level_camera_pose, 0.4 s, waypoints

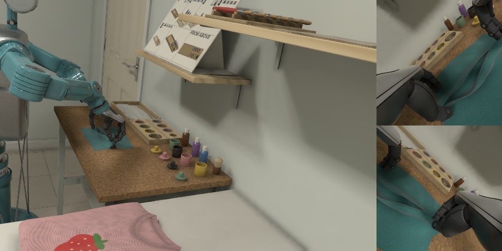R -227 527 1285, -1 100 0, 88 1 48, 0, tips 15 43 122, 21 55 125, 4 56 124. L -315 541 1449, 0 100 0, -88 0 -47, 47, tips 15 -16 124, 21 -77 125, 4 -78 126. Base. Camera 563, 5 32 95, 99 -15 0
R443632571499600500588501548000t500500500i500500500m500500500 L421635612500600500412500453047t500500500i500500500m500500500 B500500500

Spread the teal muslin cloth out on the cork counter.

R443632571500600500588500548000t502509497i499491497m500498498 L422635613500600500412500453047m500500499 B499500500
